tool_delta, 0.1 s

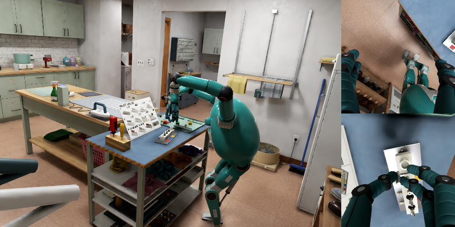R 46 647 1915, 0 100 0, 88 0 -47, 8, tips 0 -9 146, 12 23 146, -12 8 147. L 45 441 1386, 0 100 0, -18 0 98, 126, tips 0 75 145, 12 -74 147, -12 -74 147. Base. Camera 1597, 2 29 96, 100 -7 0

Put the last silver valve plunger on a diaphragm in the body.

R456516498500500490492t500504498i500500500m500493497 L500500500500500500500
